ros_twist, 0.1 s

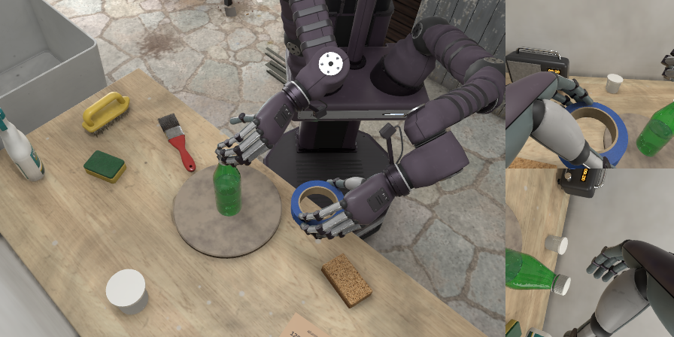R 563 -399 270, -15 -85 -50, 99 -17 0, 91, tips 14 -11 140, 21 95 141, 4 95 141, -12 95 136, -27 98 121. L 685 -218 216, -36 -61 -71, -82 57 -8, 101, tips 15 15 140, 21 -96 142, 4 -106 141, -13 -102 137, -28 -102 121. Camera 1171 -360 994, -59 1 -81, 1 100 0

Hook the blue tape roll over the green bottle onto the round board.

right_twist: {linear: {x: -0.156, y: -0.146, z: 0.091}, angular: {x: 0.00, y: 0.00, z: 0.00}}
right_gripper: {position: 0.091}
right_thumb: {thumb_x: 0.000, thumb_y: 0.000, thumb_z: 0.000}
right_index: {index_x: 0.000, index_y: 0.000, index_z: 0.000}
right_middle: {middle_x: 0.000, middle_y: 0.000, middle_z: 0.000}
right_ring: {ring_x: 0.000, ring_y: 0.000, ring_z: 0.000}
right_little: {little_x: 0.000, little_y: 0.000, little_z: 0.000}
left_twist: {linear: {x: -0.096, y: -0.161, z: 0.147}, angular: {x: 0.00, y: 0.00, z: 0.00}}
left_gripper: {position: 0.086}
left_thumb: {thumb_x: 0.000, thumb_y: 0.000, thumb_z: 0.000}
left_index: {index_x: 0.000, index_y: 0.000, index_z: 0.000}
left_middle: {middle_x: 0.000, middle_y: 0.000, middle_z: 0.000}
left_ring: {ring_x: 0.000, ring_y: 0.000, ring_z: 0.000}
left_little: {little_x: 0.000, little_y: 0.000, little_z: 0.000}
